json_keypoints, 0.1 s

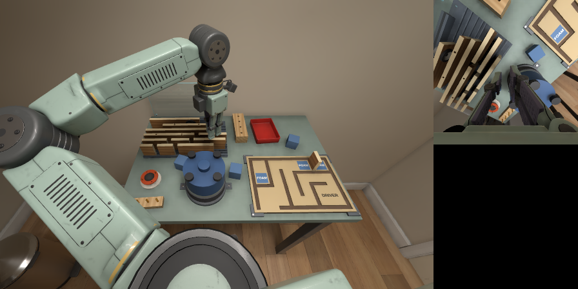R 619 -97 164, 0 -1 -100, -92 -40 0, 16. Base. Head -14 49. Camera 232 -18 543, 64 -16 -75, -24 -97 0
{"arm": {"points": [619.3, -96.8, 283.9, 635.9, -90.2, 163.9, 602.8, -104.6, 163.9]}, "base": [0.0, 0.0, 0.000], "head": [-0.240, 0.850]}

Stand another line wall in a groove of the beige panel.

{"arm": {"points": [638.1, -41.7, 281.9, 655.4, -37.4, 161.9, 620.6, -47.1, 161.9]}, "base": [-0.2, 0.0, 0.000], "head": [-0.239, 0.850]}
